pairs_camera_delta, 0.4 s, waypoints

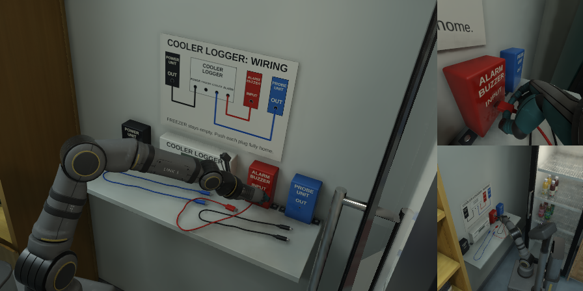R 110 157 1134, 18 35 92, 93 26 -28, 6, tips 14 26 90, 15 51 92, 5 38 53. Base. Camera 746, 7 -86 -51

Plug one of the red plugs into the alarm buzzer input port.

position x=-1 y=-2 z=+4 rotation rx=-0.4 ry=+0.7 rz=+0.0 grip=-6 thumb thumb_x=+3 thumb_y=+13 thumb_z=-6 index index_x=+3 index_y=-12 index_z=-7 middle middle_x=+0 middle_y=+0 middle_z=+0 | base forward=+1 left=+0 turn_left=+0.0
